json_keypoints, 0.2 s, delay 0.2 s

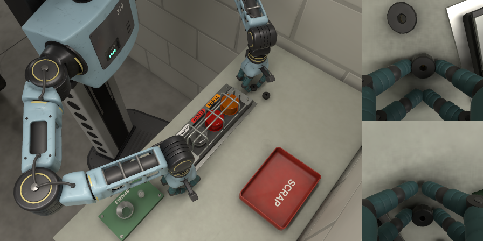R 431 -269 17, 0 0 -100, -63 -78 0, 3, tips 19 -12 128, 19 7 127, -19 19 131, -19 -19 131. L 507 158 17, 0 0 -100, -63 -78 0, 21, tips 19 19 131, 19 -18 131, -19 -6 128, -19 7 128. Base. Camera 596 -530 927, -24 44 -87, 91 40 -5
{"right": {"points": [430.9, -269.0, 137.1, 438.0, -260.1, 17.1, 423.7, -277.7, 17.1], "thumb": [18.6, -12.0, 128.4], "index": [18.6, 6.8, 126.9], "middle": [-18.6, 18.6, 130.8], "ring": [-18.6, -18.8, 130.7]}, "left": {"points": [506.8, 157.9, 137.3, 493.4, 142.1, 17.3, 519.6, 174.2, 17.3], "thumb": [18.6, 19.2, 130.7], "index": [18.6, -18.4, 131.0], "middle": [-18.6, -6.5, 128.1], "ring": [-18.6, 6.7, 127.9]}, "base": [0.0, 0.0, 0.000]}

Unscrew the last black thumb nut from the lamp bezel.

{"right": {"points": [430.8, -268.8, 135.8, 448.3, -247.2, 15.8, 413.4, -290.3, 15.8], "thumb": [18.6, -25.9, 130.9], "index": [18.6, 25.6, 130.6], "middle": [-18.6, 27.2, 130.8], "ring": [-18.6, -27.0, 130.6]}, "left": {"points": [506.7, 157.9, 135.8, 487.9, 135.1, 15.7, 525.4, 181.1, 15.8], "thumb": [18.6, 28.2, 130.8], "index": [18.6, -27.2, 131.2], "middle": [-18.6, -23.3, 130.2], "ring": [-18.6, 22.9, 130.0]}, "base": [-0.1, 0.0, 0.000]}
